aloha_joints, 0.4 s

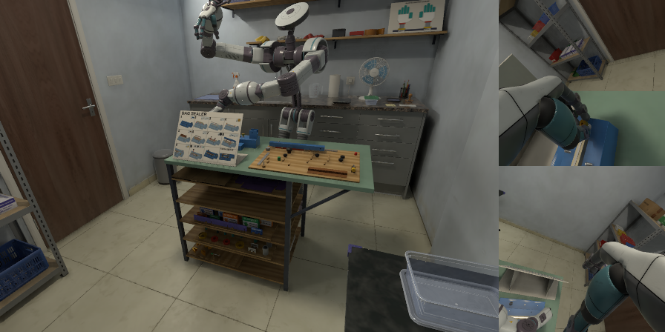R joints 113 47 -57 104 -104 106 -131, 649 -219 1495, 0 0 -100, 100 0 0, 119, tips 21 -14 152, 30 130 154, 6 130 155. L joints 86 8 -98 88 34 -64 65, 691 -235 910, 11 8 -99, -88 47 -6, 6, tips 24 -44 152, 34 -72 155, 8 -69 153. Torso joints 543. Base. Camera 1834 1043 1395, -70 -58 -41, -63 78 -4
[1.504, 0.140, -1.707, 1.529, 0.592, -1.121, 1.126, 0.05, 0.024, -0.044, 0.152, 0.034, -0.072, 0.155, 0.008, -0.069, 0.153, 1.980, 0.827, -0.992, 1.815, -1.820, 1.857, -2.279, 1.00, 0.021, -0.014, 0.152, 0.030, 0.130, 0.154, 0.006, 0.130, 0.155, 0.543, 0.000, 0.000, 0.000]

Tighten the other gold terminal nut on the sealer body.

[1.506, 0.154, -1.709, 1.527, 0.614, -1.056, 1.061, 0.00, 0.017, -0.070, 0.141, 0.031, -0.056, 0.148, 0.008, -0.061, 0.150, 1.981, 0.827, -0.992, 1.814, -1.820, 1.858, -2.280, 1.00, 0.021, -0.014, 0.152, 0.030, 0.130, 0.154, 0.006, 0.130, 0.155, 0.543, 0.000, 0.000, 0.000]
